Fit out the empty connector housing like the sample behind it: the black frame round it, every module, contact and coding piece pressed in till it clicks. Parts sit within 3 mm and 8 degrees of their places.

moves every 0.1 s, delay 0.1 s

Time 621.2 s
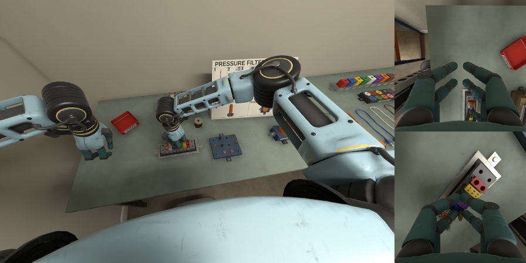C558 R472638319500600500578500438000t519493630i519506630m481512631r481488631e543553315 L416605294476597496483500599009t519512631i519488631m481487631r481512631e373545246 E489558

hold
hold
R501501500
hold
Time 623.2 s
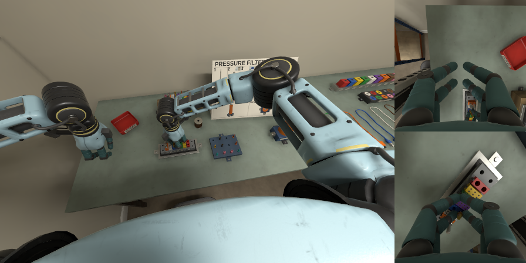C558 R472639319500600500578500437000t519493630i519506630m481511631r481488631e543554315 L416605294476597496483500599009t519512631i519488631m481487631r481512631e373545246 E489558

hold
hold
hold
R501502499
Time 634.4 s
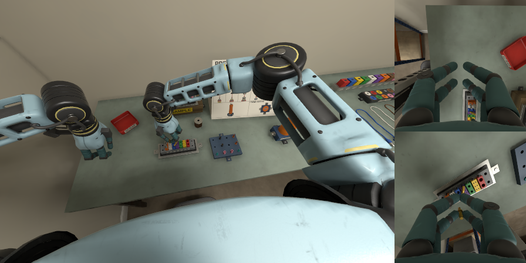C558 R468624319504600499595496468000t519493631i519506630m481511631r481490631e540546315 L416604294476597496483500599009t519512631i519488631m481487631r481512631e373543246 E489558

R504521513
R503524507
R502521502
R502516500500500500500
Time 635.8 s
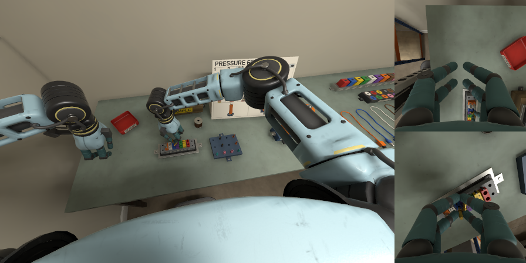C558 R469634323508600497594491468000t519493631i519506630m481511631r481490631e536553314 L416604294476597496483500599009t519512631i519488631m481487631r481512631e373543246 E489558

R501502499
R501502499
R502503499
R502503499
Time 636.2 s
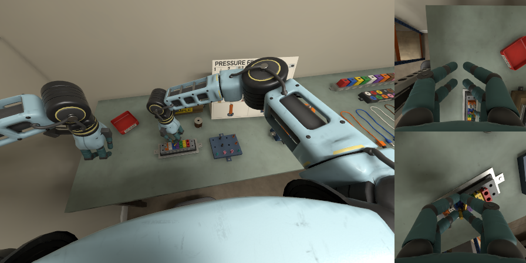C558 R469635323508600497594491468000t519493631i519506630m481511631r481490631e536553314 L416604294476597496483500599009t519512631i519488631m481487631r481512631e373543246 E489558

R502504499
hold
hold
hold
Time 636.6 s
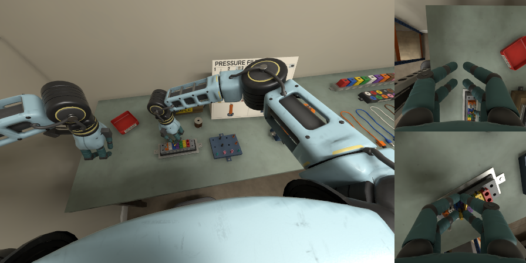C558 R469636323508600497594491468000t519493631i519506630m481511631r481491630e536554314 L416604294476597496483500599009t519512631i519488631m481487631r481512631e373543246 E489558

hold
R501503500
R502504500
R502505500
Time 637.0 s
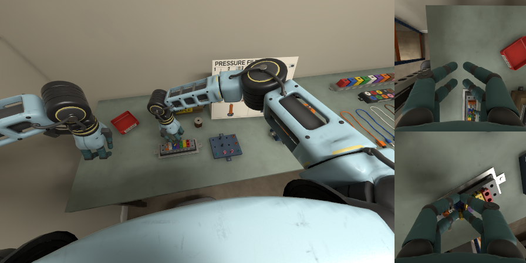C558 R469636324508600496594491468000t519493631i519506630m481511631r481491630e536554314 L416604294476597496483500599009t519512631i519488631m481487631r481512631e373543246 E489558

R502506500
hold
Rm500496499
R502504500
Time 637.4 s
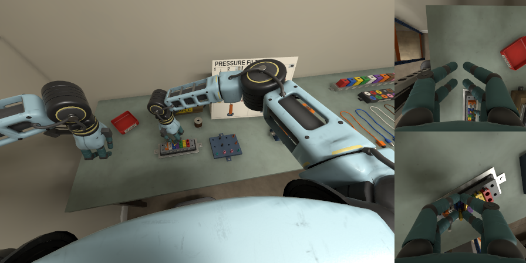C558 R469636324508600496594491468000t519493631i519506630m481510630r481490630e535555314 L416604295476597496483500599009t519512631i519488631m481487631r481512631e373543246 E489558

R502503500
R502501499
R503499499
hold
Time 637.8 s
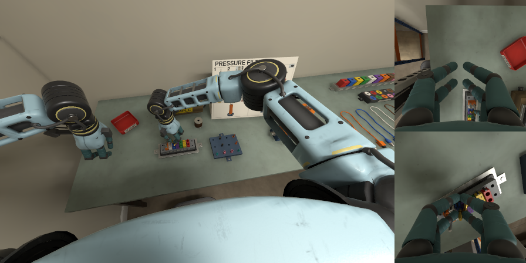C558 R469636324508600496594491468000t519493631i519506630m481511630r481490630e536554314 L416604294476597496483500599009t519512631i519488631m481487631r481512631e373543246 E489558

hold
hold
hold
hold
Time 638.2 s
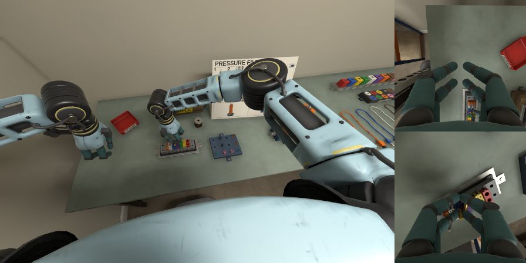C558 R469636323508600497594491468000t519493631i519506630m481511630r481490630e536554314 L416604294476597496483500599009t519512631i519488631m481487631r481512631e373543246 E489558

hold
R501503500
R501505500
hold
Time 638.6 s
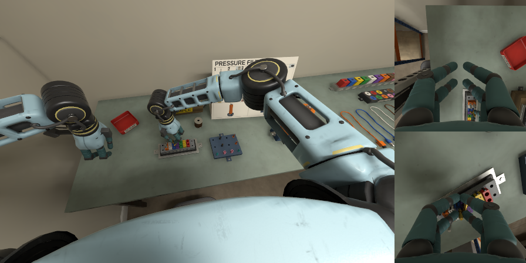C558 R469636324508600497594491468000t519493631i519506630m481511630r481490630e536554314 L416604294476597496483500599009t519512631i519488631m481487631r481512631e373543246 E489558

R502505499
hold
hold
hold
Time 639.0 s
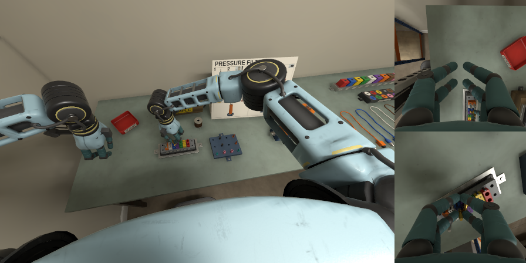C558 R469636324508600496594491468000t519493631i519506630m481511630r481490630e535554314 L416604294476597496483500599009t519512631i519488631m481487631r481512631e373543246 E489558

hold
R502503500
R502502500
R502501500
R502500500
hold
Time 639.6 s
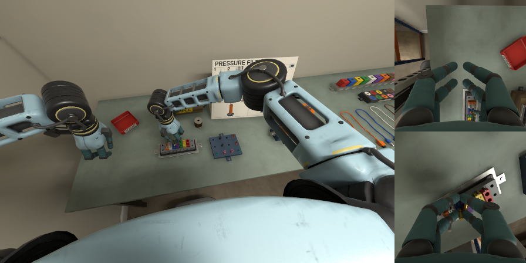C558 R469636324508600496594491468000t519493631i519506630m481511630r481490630e536554314 L416604294476597496483500599009t519512631i519488631m481487631r481512631e373543246 E489558

R502500499
hold
R501500499
hold
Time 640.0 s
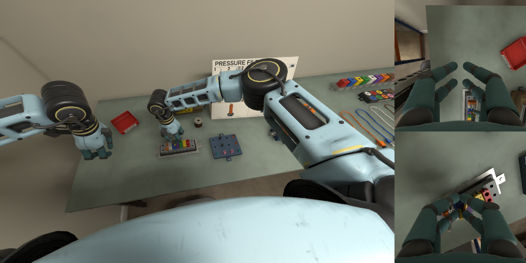C558 R469636324508600496594491468000t519493631i519506630m481511630r481490630e536554314 L416604294476597496483500599009t519512631i519488631m481487631r481512631e373543246 E489558

hold
R501499499
R501498499
hold
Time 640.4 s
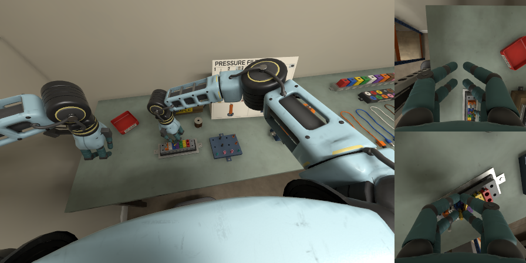C558 R469636324508600497594491468000t519493631i519506630m481511630r481490630e536554314 L416604294476597496483500599009t519512631i519488631m481487631r481512631e373543246 E489558

hold
R501500500
R501502500
R501504499
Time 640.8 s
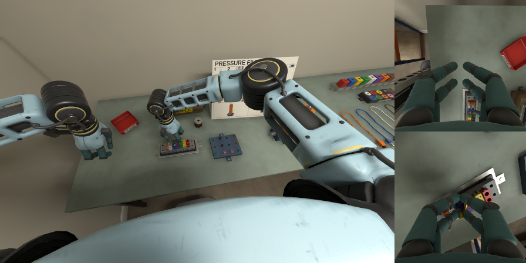C558 R469636324508600497594491468000t519493631i519506630m481511631r481490631e536554314 L416604294476597496483500599009t519512631i519488631m481487631r481512631e373543246 E489558

R502506499
hold
hold
hold
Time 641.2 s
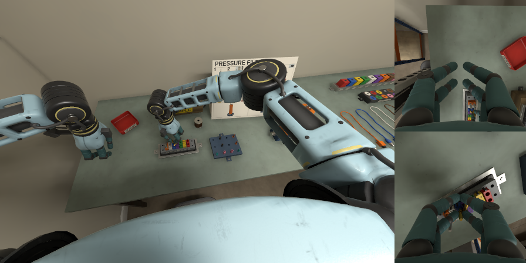C558 R469636324508600497594491468000t519493631i519506630m481511630r481490630e535554314 L416604294476597496483500599009t519512631i519488631m481487631r481512631e373543246 E489558

hold
hold
R502503499
R503502499
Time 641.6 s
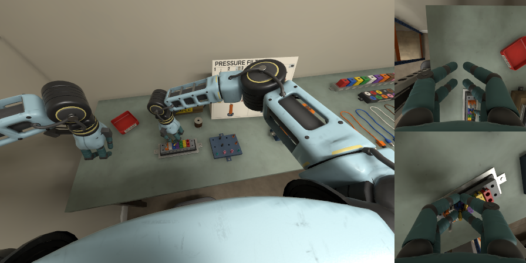C558 R469636324508600496594491468000t519493631i519506630m481510629r481490631e535554314 L416604294476597496483500599009t519512631i519488631m481487631r481512631e373543246 E489558

R503501499
R502500499
R502499499
hold
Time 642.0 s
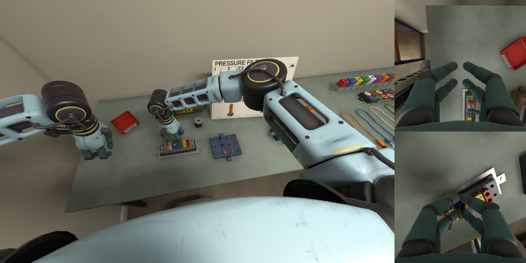C558 R469636324508600496594491468000t519493631i519506630m481511630r481490631e536554314 L416604294476597496483500599009t519512631i519488631m481487631r481512631e373543246 E489558

R502500499
hold
hold
hold
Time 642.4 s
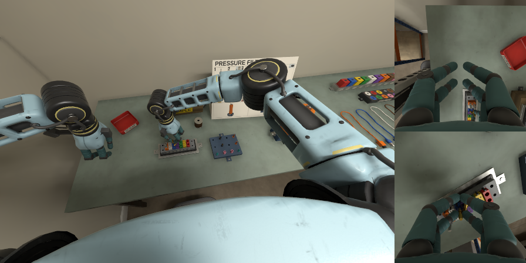C558 R469636324508600497594491468000t519493631i519506630m481511630r481490631e536554314 L416604294476597496483500599009t519512631i519488631m481487631r481512631e373543246 E489558

hold
R502499499
R502498499
hold
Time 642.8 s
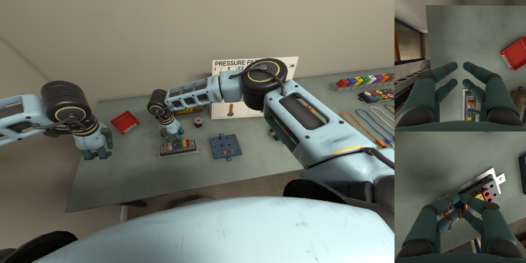C558 R469636324508600497594491468000t519493631i519506630m481511630r481490631e536554314 L416604294476597496483500599009t519512631i519488631m481487631r481512631e373543246 E489558

hold
R502500499
R501502499
R501504499
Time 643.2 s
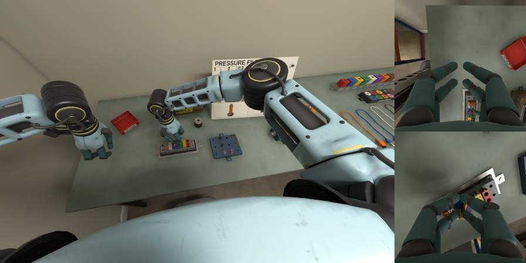C558 R469636324508600497594491468000t519493631i519506630m481511631r481490631e536554314 L416604294476597496483500599009t519512631i519488631m481487631r481512631e373543246 E489558

R501506499
hold
hold
hold
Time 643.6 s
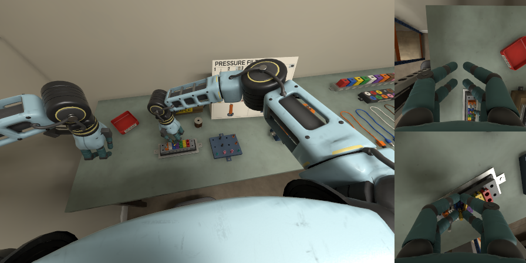C558 R469636324508600497594491468000t519493631i519506630m481511630r481490630e536554314 L416604294476597496483500599009t519512631i519488631m481487631r481512631e373543246 E489558

R502504500
R502502499
R502501499
R501500499
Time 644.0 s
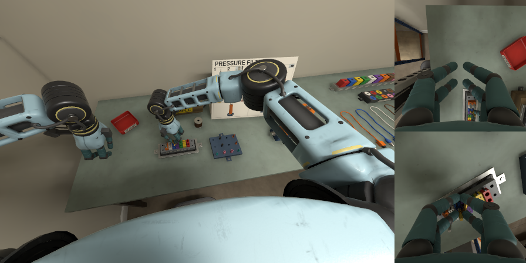C558 R469636324508600496594491468000t519493631i519506630m481511630r481490630e536554314 L416604294476597496483500599009t519512631i519488631m481487631r481512631e373543246 E489558

hold
R502500499
R502500499
hold
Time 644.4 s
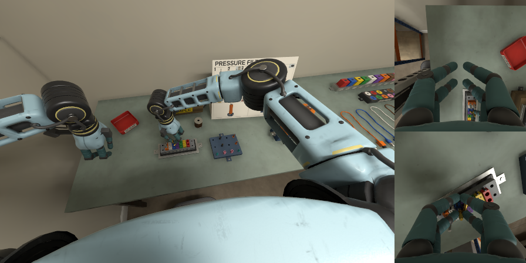C558 R469636323508600496594491468000t519493631i519506630m481511630r481490630e536554314 L416604294476597496483500599009t519512631i519488631m481487631r481512631e373543246 E489558

hold
R501499499
R501498499
hold
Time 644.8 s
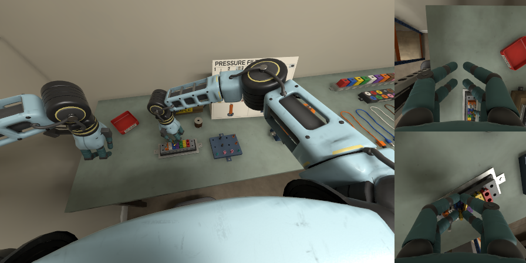C558 R469636323508600497594491468000t519493631i519506630m481511630r481490630e536554314 L416604294476597496483500599009t519512631i519488631m481487631r481512631e373543246 E489558

hold
R502500499
R502502499
R502504499
